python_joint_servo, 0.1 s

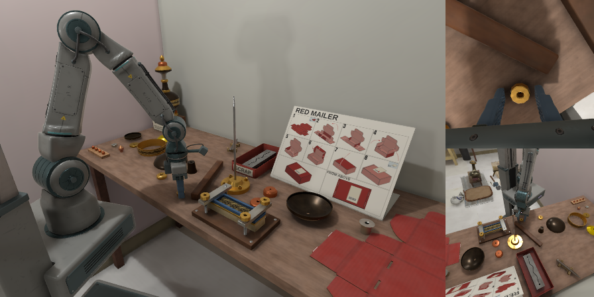R joints 19 15 -33 137 16 32 -6, 273 -252 19, -1 0 -100, -86 -51 1, 43. Torso joints 375. Base. Camera -451 -653 528, 87 29 -40, 31 -95 -3
arm.servo_j([0.334, 0.270, -0.582, 2.388, 0.275, 0.550, -0.104])
arm.gripper.move(0.043)
torso.move(0.375)
base.move(0.000, 0.000, 0.000)

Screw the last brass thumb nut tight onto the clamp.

arm.servo_j([0.342, 0.278, -0.575, 2.394, 0.287, 0.537, -0.115])
